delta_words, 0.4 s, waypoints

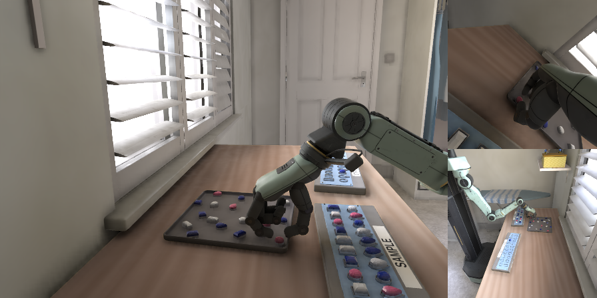R 99 318 597, 0 100 0, -100 0 7, 8, tips 22 37 129, 24 76 131, 8 52 90, -14 48 80. Base. Camera 333, -1 22 97, 100 3 0

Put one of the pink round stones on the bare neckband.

R left 4 down 5 near 2 cw 3 open 1t500500500i500500500m500500500r500500500 B500500500
